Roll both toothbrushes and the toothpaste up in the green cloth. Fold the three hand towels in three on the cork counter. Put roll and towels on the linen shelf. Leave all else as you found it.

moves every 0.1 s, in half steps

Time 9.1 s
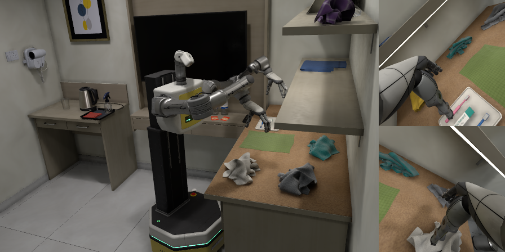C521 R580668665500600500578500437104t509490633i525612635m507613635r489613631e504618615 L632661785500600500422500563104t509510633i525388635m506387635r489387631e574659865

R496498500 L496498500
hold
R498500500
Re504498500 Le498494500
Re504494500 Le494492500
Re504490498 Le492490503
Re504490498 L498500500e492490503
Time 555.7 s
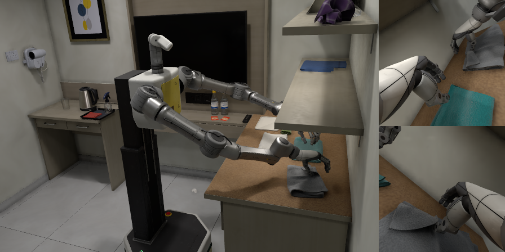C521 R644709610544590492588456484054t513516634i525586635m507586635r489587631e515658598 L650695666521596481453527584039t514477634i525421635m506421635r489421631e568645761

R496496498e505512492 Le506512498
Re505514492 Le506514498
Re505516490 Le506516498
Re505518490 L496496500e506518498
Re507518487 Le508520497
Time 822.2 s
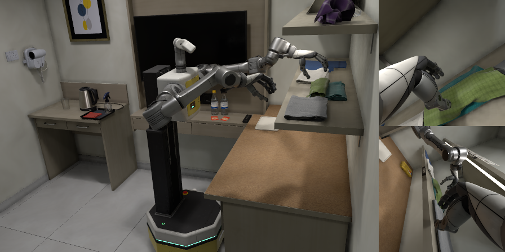C521 R583608616569572491554457572039t514522634i525578635m506579636r489579631e456619598 L652599661543588482418547533069t512492634i525406636m507407636r489406631e596605759

R552464504498494498500 L504500502
R554476500500494500500 L504500502
R560484498500494502500 L502498502
R566486495498494502500 L502500502
R568490495498494504500 L506502502500500502500
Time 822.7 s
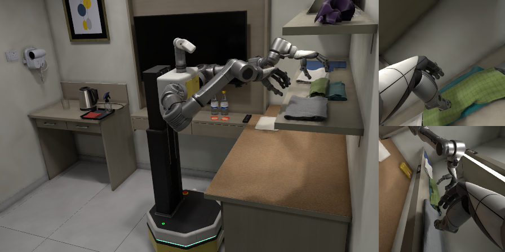C521 R599604614568573495551458576039t514522634i525578635m506579636r489579631e478622598 L653599661543588482418547533069t512492634i525406636m507407636r489406631e595605758

R570490495500494506500e602506518 L506502502e493500490
R568492493500494506500 L504500502e493500488
R566494491500494506500 L502500502500500502500
R559494490498496504500 L502500500
R557496490498496504500 L502500500
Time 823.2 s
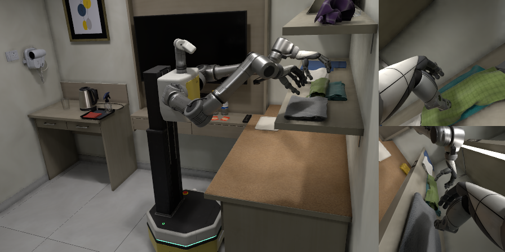C521 R615603612564577499549461578039t514522634i525578635m506579636r489579631e501621604 L655600660542589483417545533069t512492634i525406636m507407636r489406631e594605757

R557498488500496504500 L502502502
R557502488500496504500 L502502504500500502500
R555502490498496504500 L504504504
R545502491 L502502502
R532500496500498502500
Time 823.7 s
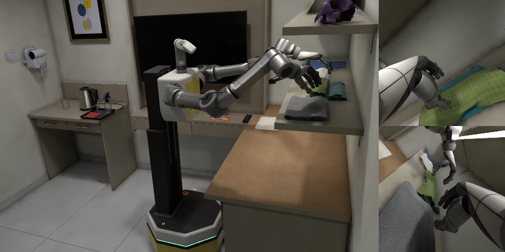C521 R629604608561579502547463580039t514522634i525578635m506578636r489579631e518614613 L656601660541590483417544533069t512492634i525406636m507407636r489406631e594605756

R516498499 L498498502502500500500
R504496502
R498498502
hold
hold
hold
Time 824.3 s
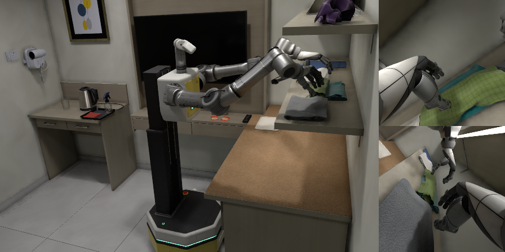C521 R632604608560580502547462580039t514522634i525578635m506578636r489579631e522613615 L656601660541590484417544534069t512492634i525406636m507407636r489406631e594605755

hold
R498498506
hold
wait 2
L498502504498502502500t500501500i500499500m500498500r500498500
L498506502496502506500
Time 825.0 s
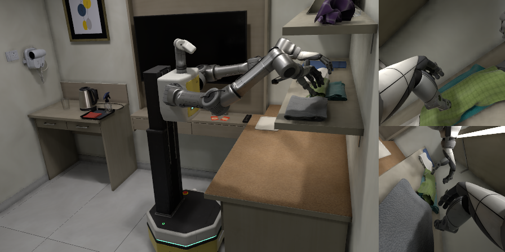C521 R632604608560580502547462580039t514522634i525578635m506578636r489579631e522613615 L656602659540590483417544534070t512492634i525406636m507406636r489405631e594605756

L500510500497502510500
L500512498495504512500
L500516498495506514500
L502518500495504516500
L502516500495504516500
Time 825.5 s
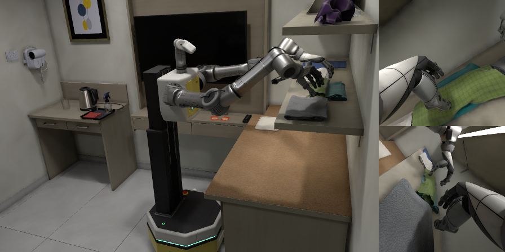C521 R632604608560580502547462580039t514522634i525578635m506579636r489579631e522613615 L657606658529593479413535536071t511493634i525406636m507405636r489404631e594607755

L500514500495502514500
L500512502497502514500
L500510504497502512500
L500508506497502512500
L500508506497502512500
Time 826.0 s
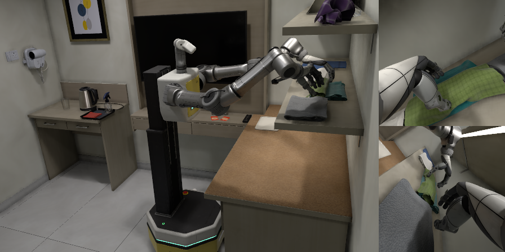C521 R632604608560580502547462580039t514522634i525578635m506578636r489579631e522613615 L657610658517596476410525536071t511493634i525406636m507405636r489404631e593607754

L500508504499502512500
L500508504499502512500
L498508504499502510500
L498510504499502510500
L498510506499500510500
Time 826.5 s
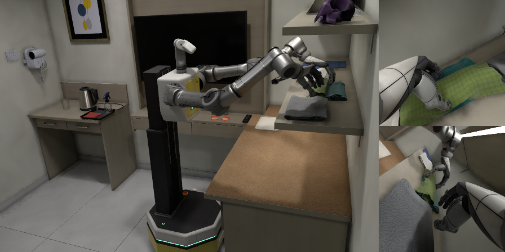C521 R632604608560580502547462580039t514522634i525578635m506578636r489579631e522613615 L657612657506596474409516538071t511493634i525406636m507405636r489404631e592606752

L498510504499500512500
L498508504499500510500
L498508504499500510500
L498504506498500506500
L496502506498500504500
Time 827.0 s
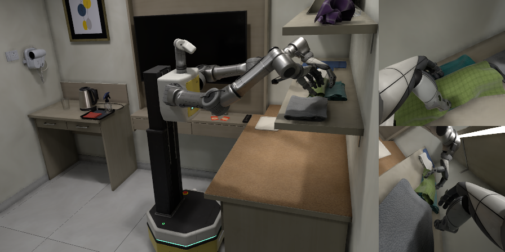C521 R632604608560580502547462580039t514522634i525578635m506578636r489579631e522613615 L657615657497596473408508538071t511493634i525406636m507405636r489404631e590605750

hold
L496500506
hold
hold
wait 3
L494500506
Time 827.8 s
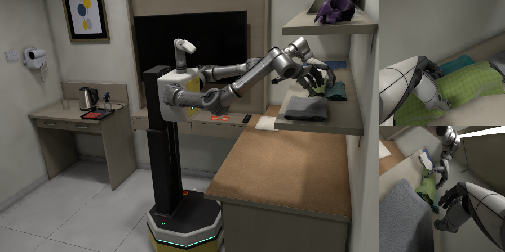C521 R632604608560580502547462580039t514522634i525578635m506578636r489579631e522613615 L657615658497596473408507538071t511493634i525406636m507405636r489404631e590605750

hold
hold
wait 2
Lt500498500i500502500m500503500r500504500
Lt501496500i500503500m500505500r500505500
Li500504500m500505500r500505500
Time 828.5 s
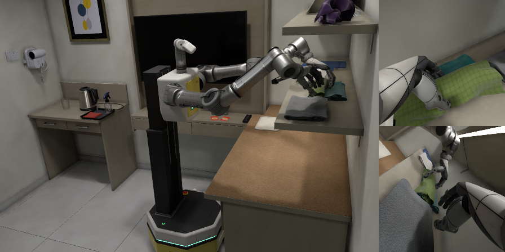C521 R632604608560580502547462580039t514522634i525578635m506578636r489579631e522613615 L657615658497596473408507538067t512491634i525407636m507408636r489407631e591606750

Lt501496500i500504500m500505500r500505500
Lt501496500i500504500m500505500r500505500
Lt501496500i500504500m500505500r500505500
Lt501496500i500504500m500505500r500505500
Lt501496500i500505500m500506500r500505500
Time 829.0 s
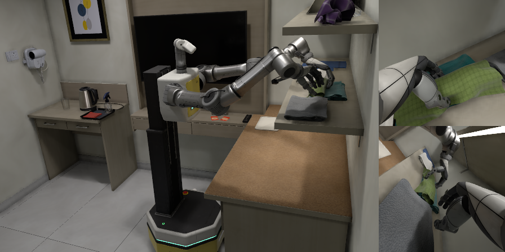C521 R632604608560580502547462580039t514522634i525578635m506578636r489579631e522613615 L657615658497596473408507538055t513486634i525414636m507416636r489415631e591606750

Lt501496500i500505500m500506500r500505500
Lt501496500i500506500m500506500r500505500
Lt501495500i500506500m500506500r500505500
Li500506500m500506500r500505500
Lt501495500i500506500m500506500r500505500
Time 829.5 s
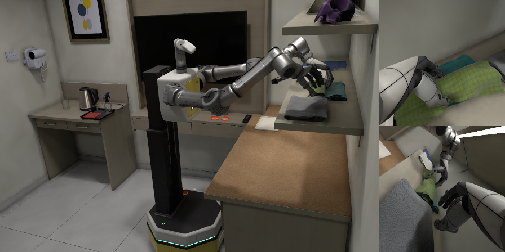C521 R632604608560580502547462580039t514522634i525578635m506578636r489579631e522613615 L657615658497596473408507538043t513483634i525423636m507424636r489422631e591606750

Lt501494500i500506500m500506500r500505500
Lt500498500i500507500m500507499r499505500
Li500507500m500508499r499506500
Li500508499m500503499r500506500
Li500509499r500506499
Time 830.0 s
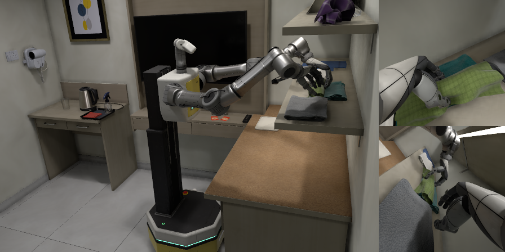C521 R632604608560580502547462580039t514522634i525578635m506578636r489579631e522613615 L657615658497596473408507538041t512487635i525430636m507430636r488428632e591606750

Lt501495500i500509499r500507499
Lt501491499i499505498m500503499r500509499
Lt502485499i499507498m500505499
Lt502481498i499508497m500505499r500504499
Lt502481498r500505498
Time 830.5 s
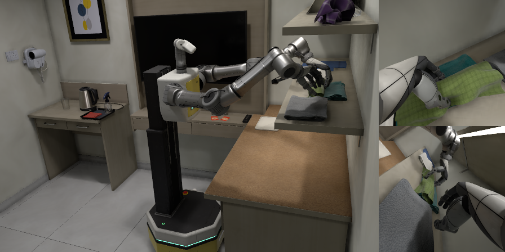C521 R632604608560580502547462580039t514522634i525578635m506578636r489579631e522613615 L657615658497596473408507538040t512488634i525432636m507432636r489432632e591606750

Lt502481498
Lt502482498r500504498
Lt502482498
Lt502482498r500503499
Lt502482498
Lt502482498r500503499
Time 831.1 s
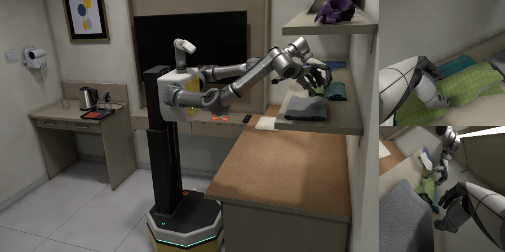C521 R632604608560580502547462580039t514522634i525578635m506578636r489579631e522613615 L657615658497596473408507538040t512488634i525432636m507432636r489432632e591606750

Lt502482498
L498500504t502482498
Lt502482498
L498500504500500500500t502482498
Lt502482498
